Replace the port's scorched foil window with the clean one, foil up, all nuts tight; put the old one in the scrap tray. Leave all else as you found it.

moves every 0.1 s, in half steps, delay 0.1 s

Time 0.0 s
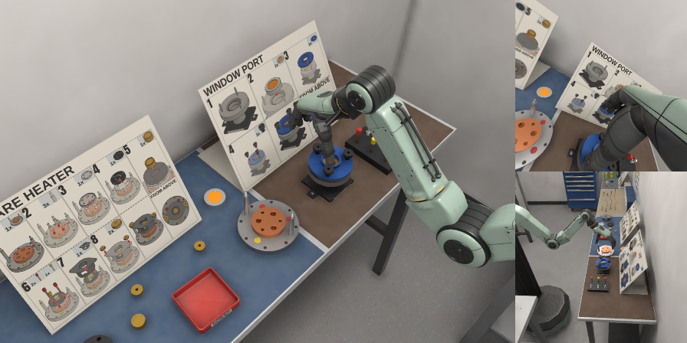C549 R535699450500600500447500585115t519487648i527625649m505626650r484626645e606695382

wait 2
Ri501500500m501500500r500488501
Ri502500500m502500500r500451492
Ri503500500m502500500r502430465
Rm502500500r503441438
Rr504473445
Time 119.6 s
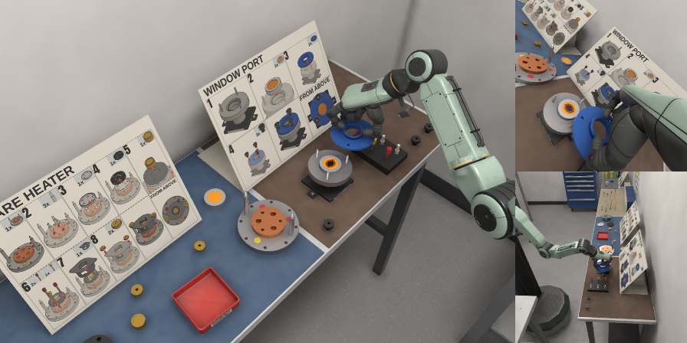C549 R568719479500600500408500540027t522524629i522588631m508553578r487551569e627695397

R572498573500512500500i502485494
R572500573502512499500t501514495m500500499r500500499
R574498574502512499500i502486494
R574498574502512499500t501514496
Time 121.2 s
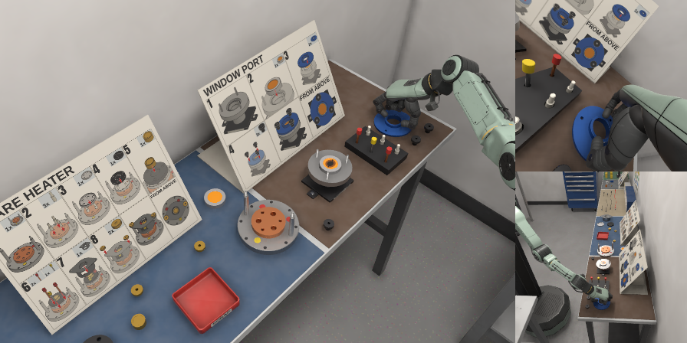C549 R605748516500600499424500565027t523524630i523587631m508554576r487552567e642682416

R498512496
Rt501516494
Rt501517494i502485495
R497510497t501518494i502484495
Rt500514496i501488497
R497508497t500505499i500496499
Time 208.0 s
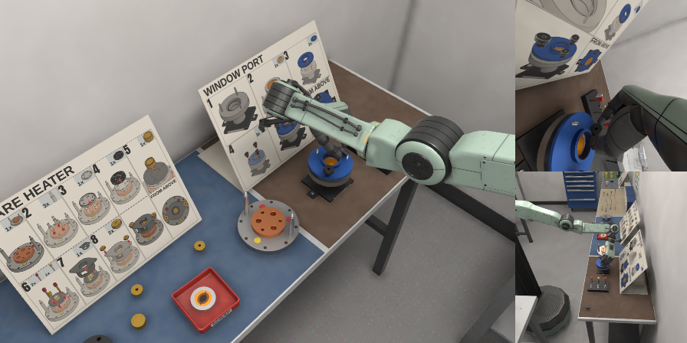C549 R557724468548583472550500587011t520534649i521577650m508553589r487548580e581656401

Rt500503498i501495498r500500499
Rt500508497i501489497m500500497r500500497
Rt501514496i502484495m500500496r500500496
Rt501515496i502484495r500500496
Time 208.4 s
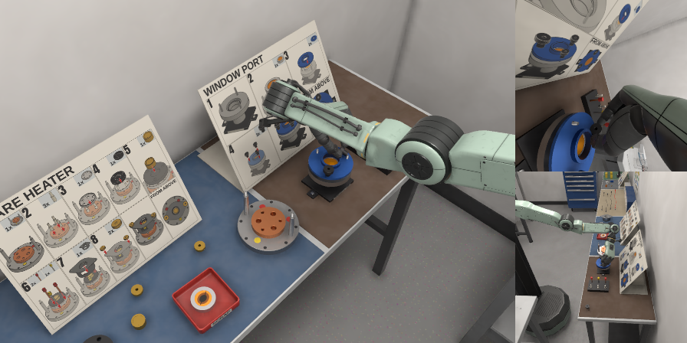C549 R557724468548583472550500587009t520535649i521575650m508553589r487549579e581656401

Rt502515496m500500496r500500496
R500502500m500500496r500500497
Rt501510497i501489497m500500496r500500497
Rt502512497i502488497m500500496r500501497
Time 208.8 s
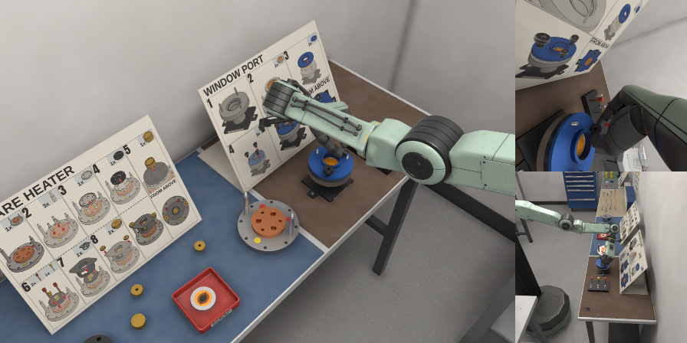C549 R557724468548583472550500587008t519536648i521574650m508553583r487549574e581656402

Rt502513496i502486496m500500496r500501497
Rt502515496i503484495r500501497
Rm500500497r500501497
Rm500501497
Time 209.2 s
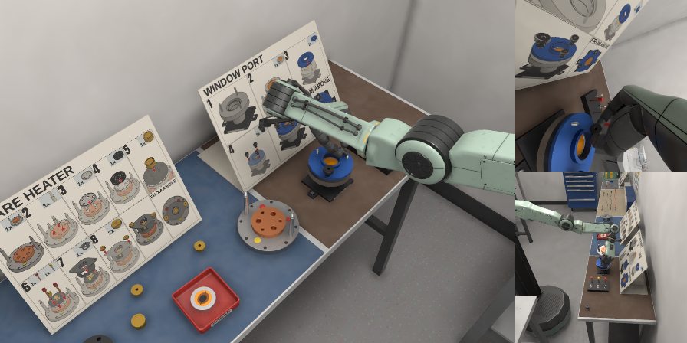C549 R557724468548583472550500587008t519537648i521574650m509553578r487550570e581656402

R500498500r500501498
R500494500
R500486500
R500478500t502509498i501490497r500501500
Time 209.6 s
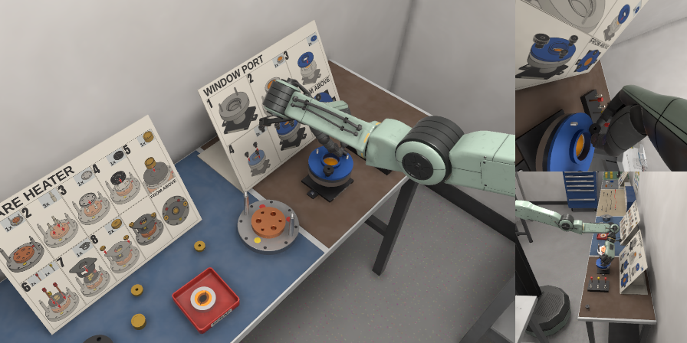C549 R557723468548583472550500587007t519537648i522573650m509554576r487551568e581656401

R500474500t501505499i500494498
R500476500
R500486500m500500501
R500494500
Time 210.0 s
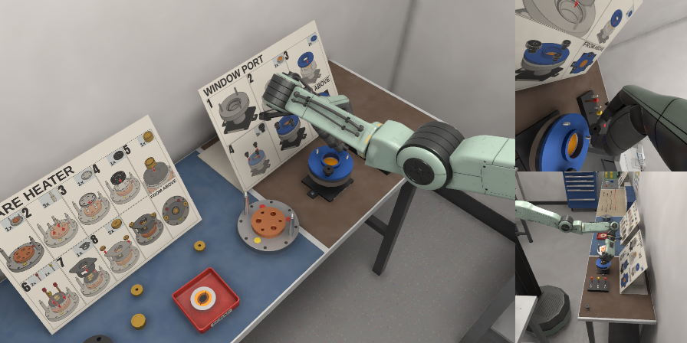C549 R557718469548583472550500587008t520536649i521574650m509554576r487552568e582659401

R500498500
hold
hold
R499498494502494504500
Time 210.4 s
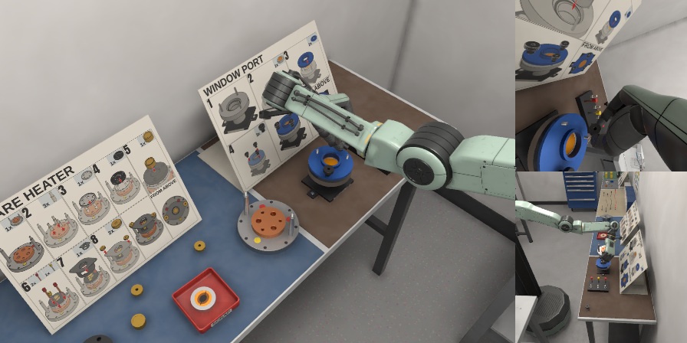C549 R557718468548583472550500587008t520536649i521574650m509554576r487552568e582659401

R499494487503490507500
R501496482503488507500t501507498i501493498
R501494482506486508500t501510498i501491498
R499494478505484511500t502511497i502489497
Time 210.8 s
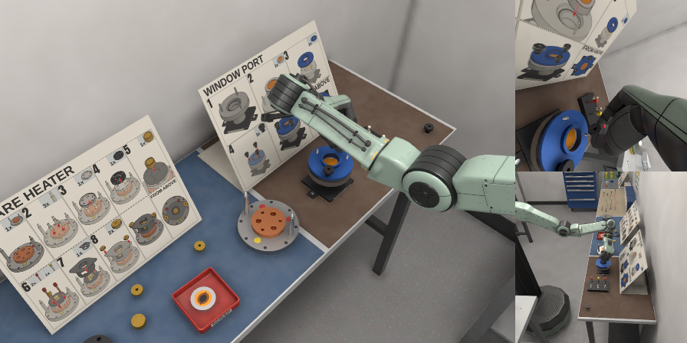C549 R557717466546586478543500590008t520536648i521574650m509554576r487552568e586669396

R499492474506482513500t502513496i502487496
R499494468505484517500t502514496i503485495m500500499
R498498461506484519500i502485495
R497498460507484521500
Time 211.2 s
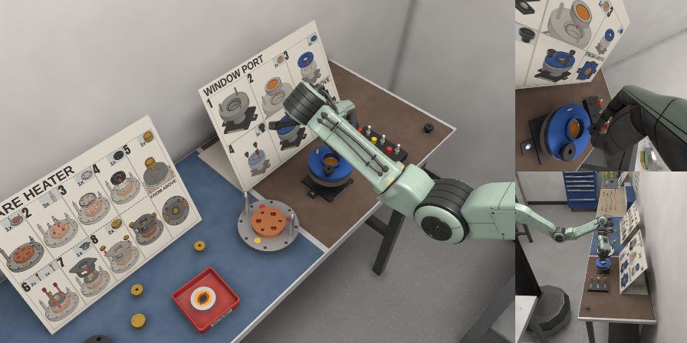C549 R556715460537592488531500595007t520537648i521573650m509554576r487552568e593683387

R499498459506486524500
R499498459504486524500
R500498461504484524500
R500500461503484523500
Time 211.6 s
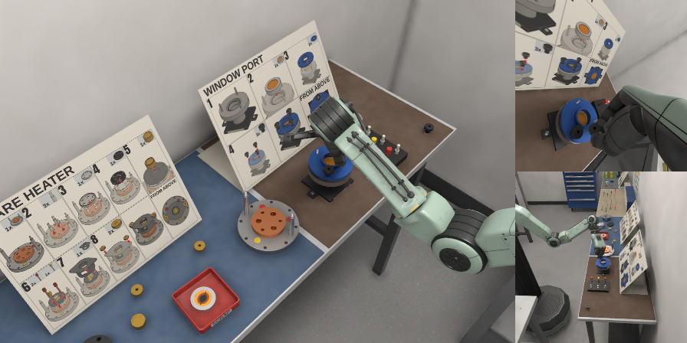C549 R555715452521598496519500598007t520537648i521573650m509554575r487552568e602694378

R500502461502486523500
R498504457501494528500
R500508454503500531500
R499512452503504531500
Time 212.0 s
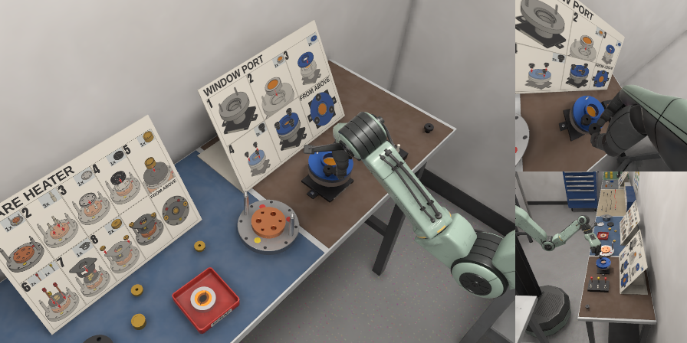C549 R553716442501600500512500599007t520537648i521573650m509554575r487552568e612703370

R501514452503504531500
R501514452503504531500t501511497i502488496
R500516454503504531500t501510498i502489497
R499528459504510529500t500508498i501491497
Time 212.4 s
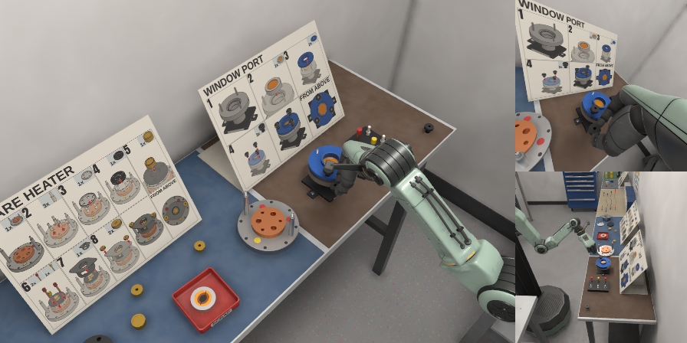C549 R552718433480598503514500599007t520537648i521573650m509554575r487552568e624710360

R500542465505516526500t500506499i501494499
R499548468505518526500m500500501
R500550471505516526500i501493498
R503552481505510522500i501493498
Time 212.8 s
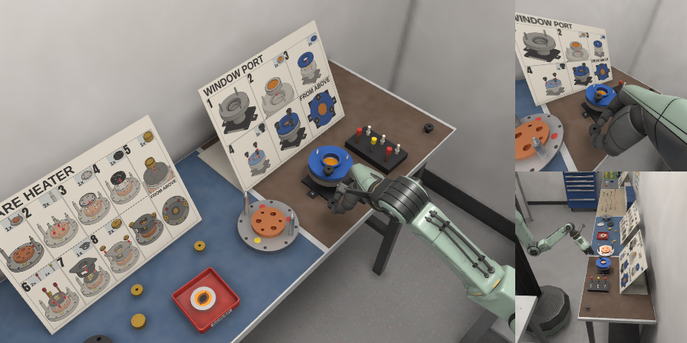C549 R551727425458590511526500597008t520536649i521574650m509554576r487552568e637714350

R502556495505502515500
R503558501504500514500t501507498
R503556501503500512500t501509497i501492497
R502542499501500508500t501510497i501490497
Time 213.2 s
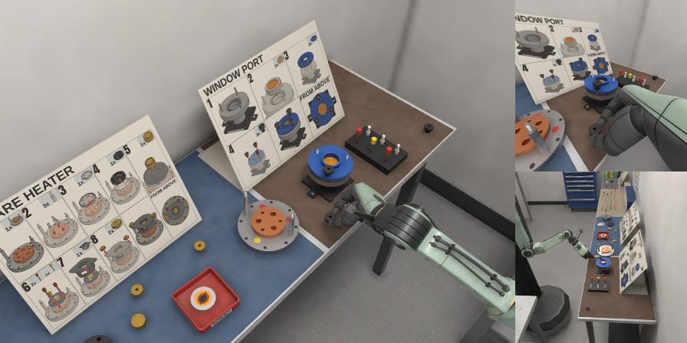C549 R551739423448584515528500596008t520536649i521573650m509554576r487552568e647715344

R502526499t501512497i502488496
R502516499t501510498i502490497m500500499
R500508500t501506499i501494499
R500504500
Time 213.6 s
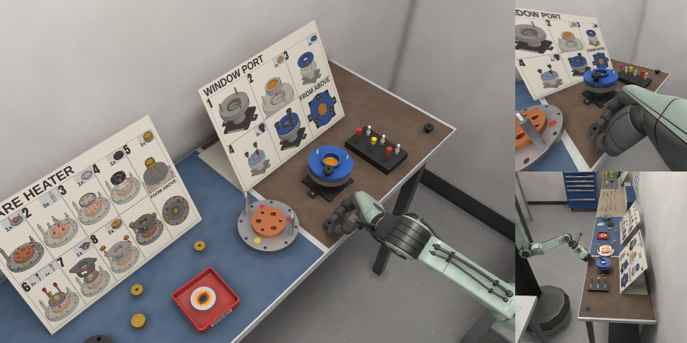C549 R551744423446583516528500596008t520537648i521573650m509554576r487552568e650715342

Rm500500501
Ri501492497
Rt500508498i501491497
Rt500510498i501490497
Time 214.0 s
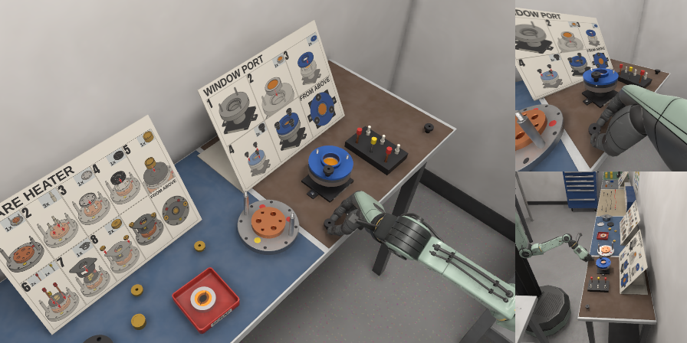C549 R551745423446583516528500596008t520536649i521573650m509554576r487552568e650715342

Rt501512497i502489497m500500499
Rt501513496i502487496
Rt501514496i502485496
Rt500510497i501490497
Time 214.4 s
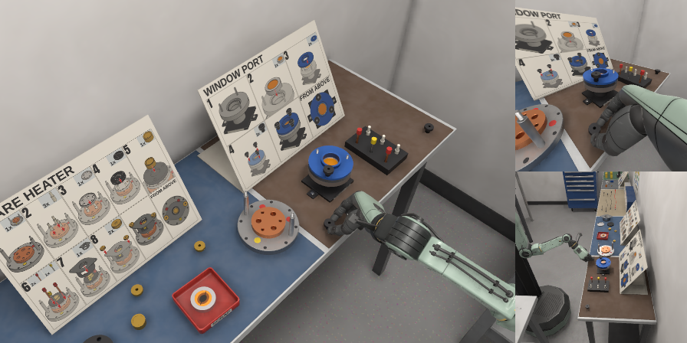C549 R551745423446583516528500596007t520538648i521573650m509554576r487552568e650715342

Rt500502499i501497499
R498500501t500498500i500502500
Rt499489502i498512502m500497504r500498505
Ri498509501m499499508r500499506
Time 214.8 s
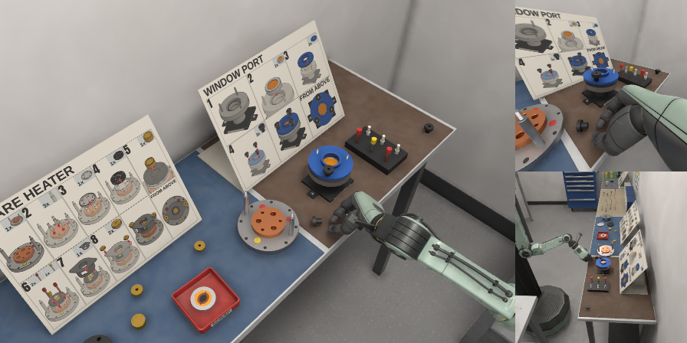C549 R551745423446583516528500596004t520539647i522571649m509554576r487552568e650715342

Rm499499506r500499506
Ri500502500m500500504r500499506
Rm500500507r500498505
Rt500498500i500502500r500499505
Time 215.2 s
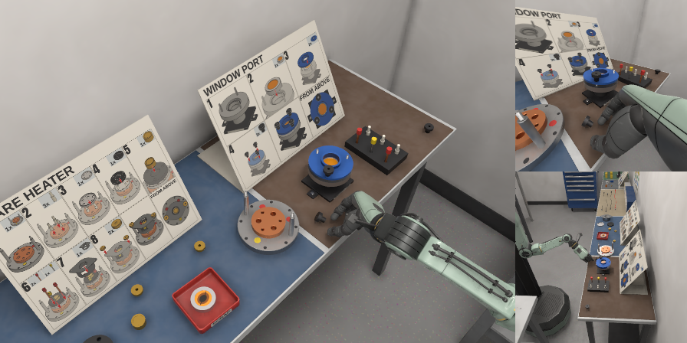C549 R551745423446583516528500596013t519533648i521579650m508552583r487549576e650715342

Rt500495500i499505500
Rt500494500i499507500m500501502
Ri499505500
hold
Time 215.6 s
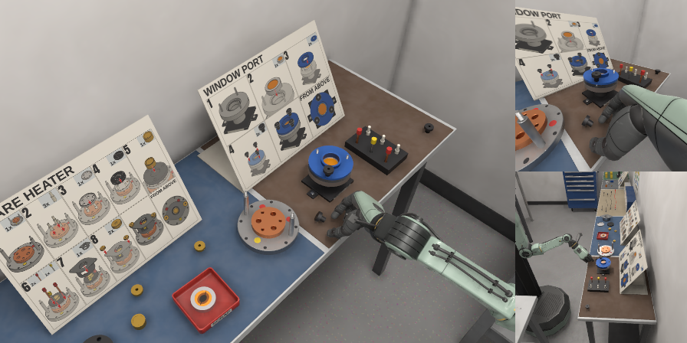C549 R551745423446583516528500596021t519528648i520584650m508552589r487549580e650715342

Rt500499500
R500496500
R500486500
R500476500
R500470500
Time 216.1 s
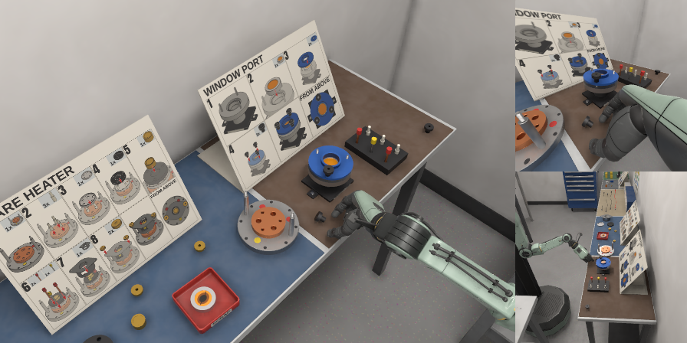C549 R551743423446583516528500596023t519527648i520585650m508553589r487549580e650715342

R500472500501498497500
R499478498497494488500
R497484497495488478500
R496484500494486476500
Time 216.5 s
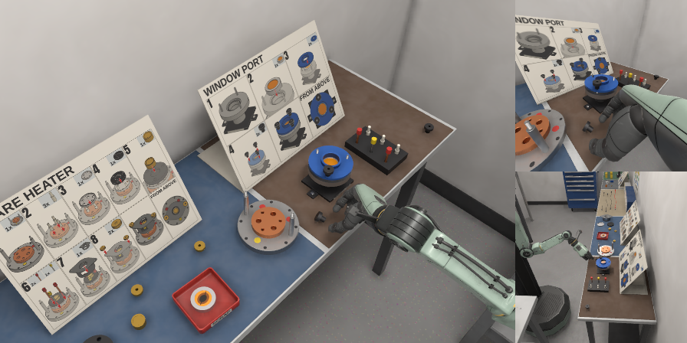C549 R551738423449585514526500596023t519527648i520586650m508553589r487549580e648715343

R496484500494486476500
R497484499496486476500
R497484497497486473500
R497486497497486473500
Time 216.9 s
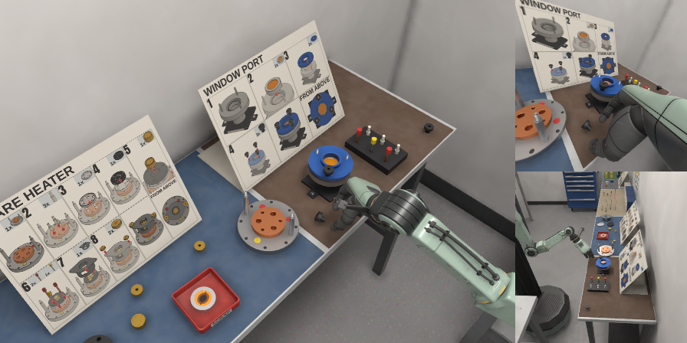C549 R551735422464593506516500599023t519527648i520586650m508553589r487549580e640714348

R495488498497484477500
R496494500499478483500
R497500503501470487500
R497502503500466491500
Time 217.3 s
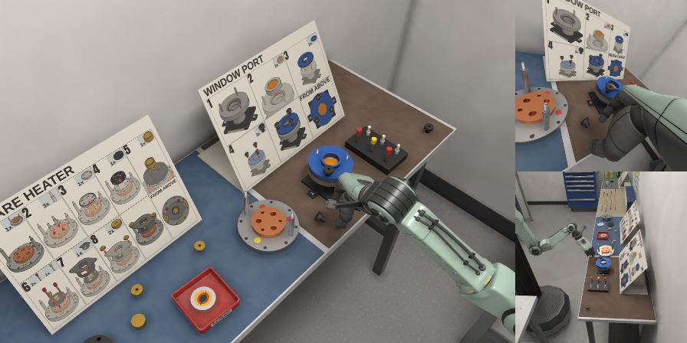C549 R551733422480598501503500600023t519527648i520586650m508553589r487549580e634713352

R497502503500468491500
R495504502500468491500
R495504502503466492500
R496504502503466492500
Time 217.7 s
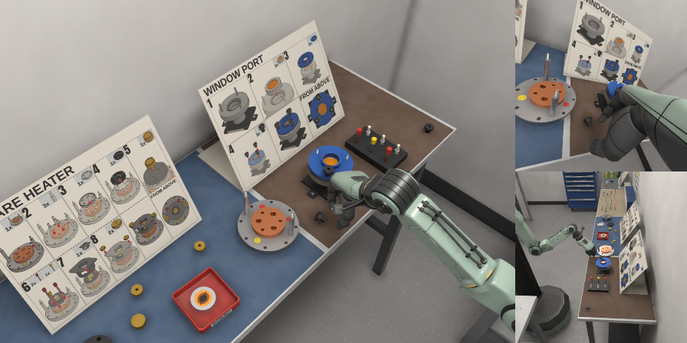C549 R550733422488599497477500597023t519527648i520586650m508553589r487549580e634713353

R496504502503468492500
R496502502504468494500
R496504502504468494500
R496504502506468493500
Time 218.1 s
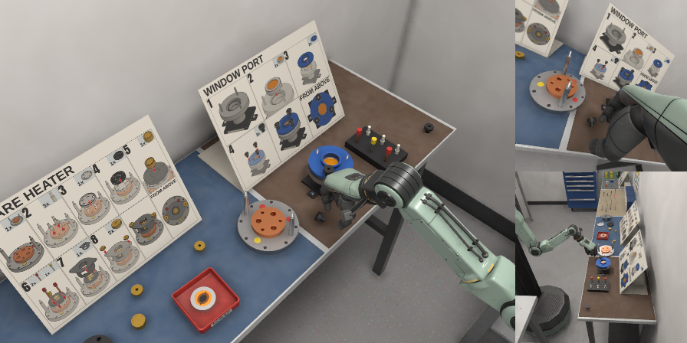C549 R550734423495600498453500588023t519527648i520586650m508553589r487549580e634713354

R496504502504470494500
R498502501503482497500
hold
hold
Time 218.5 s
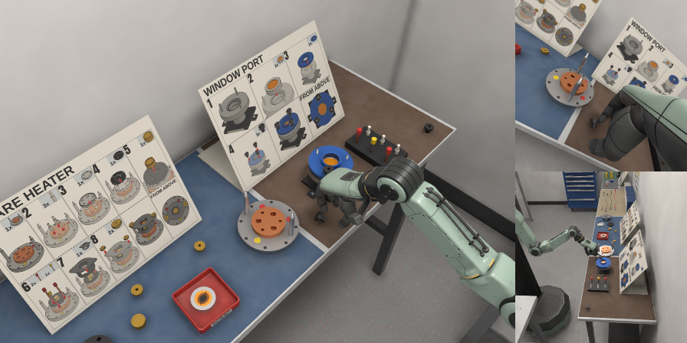C549 R549735423500600500436500577023t519527648i520586650m508553589r487549580e634713355

hold
Rt500498501i500503501m500500502
Rt500489502i501513502m499501515
Rt500475502i505526502m498519543
Rt500467499i509532499m496553555
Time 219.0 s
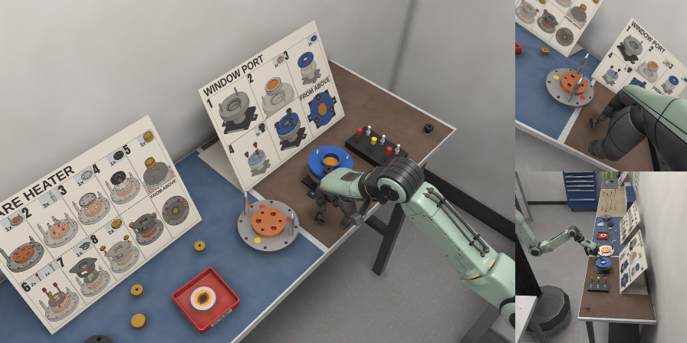C549 R549735423500600500436500577034t519520650i520594652m508552600r487549580e634713355

Rt501472497i507522498m498566541
Ri506513497m502551517
Rt500493498m503527501
Rm503510499
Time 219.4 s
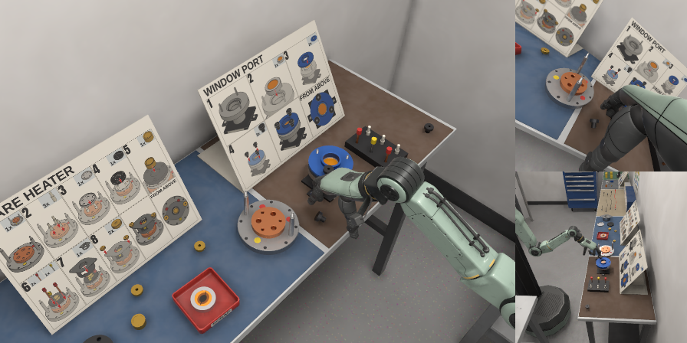C549 R549735423500600500436500577113t520489648i529622650m506619651r487549580e634713355

Ri501503499
hold
Rt500507501i501498500m500497500
Rt500511501i500494500m500493500
Rt500513501i500492500m500490500
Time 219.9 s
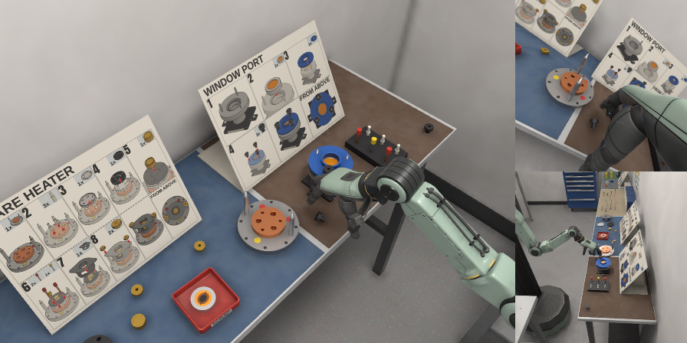C549 R549735423500600500436500577115t519488648i531622650m508625650r487549580e634713355

Rt500511500i500493499m500489500
Rt500511500i500492499m500489500
Rt500511500i500491500m500489500
Rt500511500i500490500m500490500
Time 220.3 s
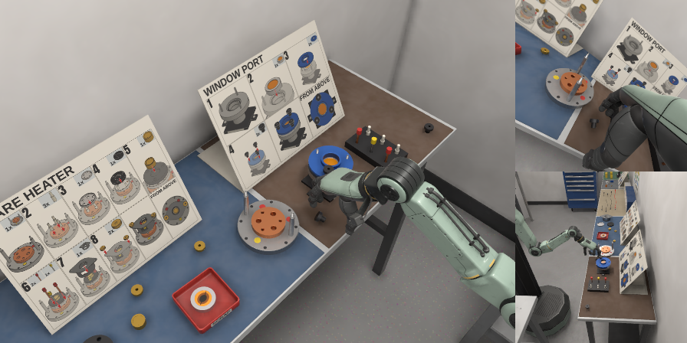C549 R549735423500600500436500577088t520504649i531611650m508612650r487549580e634713355

Rt500511500i500490500m500490500
Rt500511500i500489500m500489500
Rt500510500i500489500m500489500
Rt500508500i500489500m500489500
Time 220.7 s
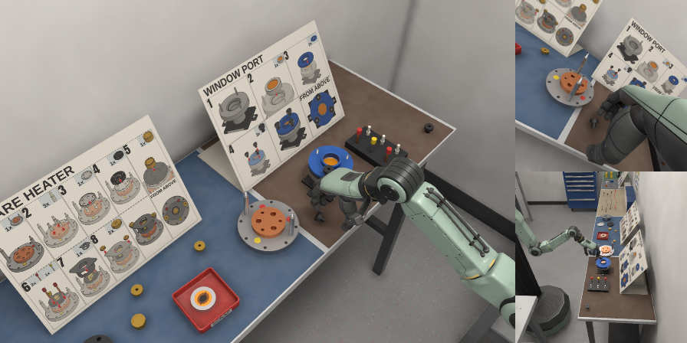C549 R549735423500600500436500577061t520518649i530598650m508598650r487549580e634713355

Rt500498500i500498500m500497500
Rt500503499i500497499m500498499r500500499
Rt500499500i500497500m500498500r500499500
Rt500503500i500495500m500495500
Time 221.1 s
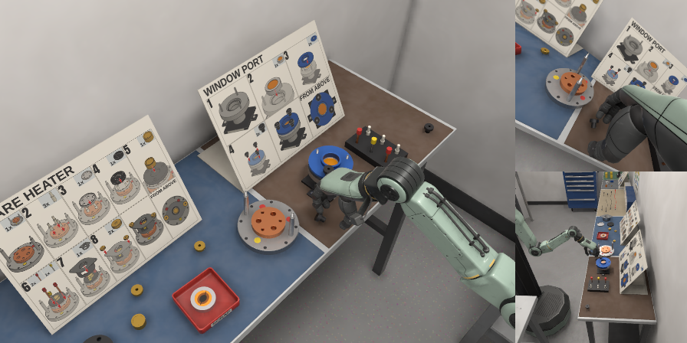C549 R549735423500600500436500577047t520524648i530589650m508590649r487549579e634713355

Rt500503500i500496500
Rt500504500i500499500m500499500
Rt500499500i500499500m500500501
Rt500501500m500499500
Rt500504499i500497499m500497499r500501499
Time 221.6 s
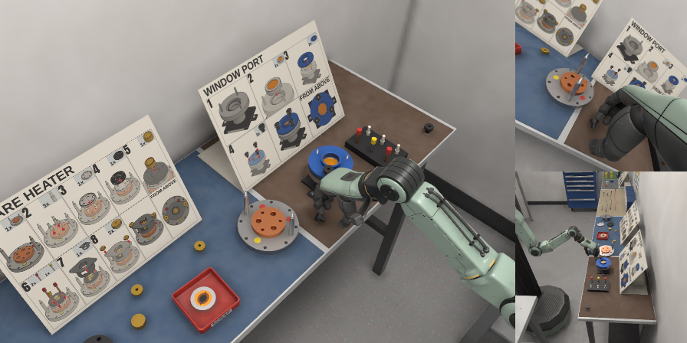C549 R549735423500600500436500577041t520526648i530585650m508586650r487548580e634713355

R500502500t500500501i501500500m500499500r500501500
R499508498t500500501i500499500
R499514498i500501501
R500516500t500501500
